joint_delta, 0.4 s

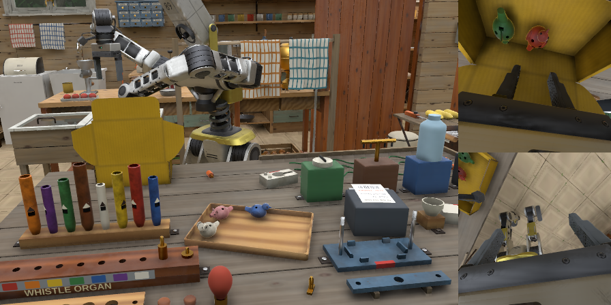R joints 145 50 -113 111 -52 97 -123, 345 -209 315, 0 0 -100, 0 -100 0, 110. L joints 105 5 -115 91 -101 90 -51, 487 56 103, 39 42 -82, -69 72 4, 47. Torso joints 378. Base. Camera 1270 1005 469, -77 -56 -30, -58 81 -2

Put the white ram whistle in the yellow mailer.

R501499501498501502500500 L578631534673558499498500 T499 B500500500
